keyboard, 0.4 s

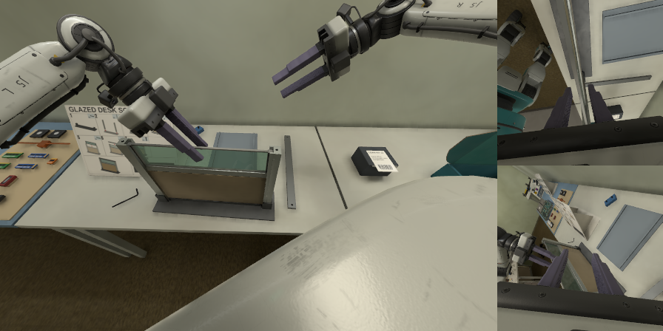R 92 211 465, -82 57 0, 53 78 34, 50. L -127 302 304, 50 86 -4, 8 0 100, 34. Base. Head -28 50. Camera 583, 0 77 64, 100 0 0

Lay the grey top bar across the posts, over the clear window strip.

L> a13 r35 w1
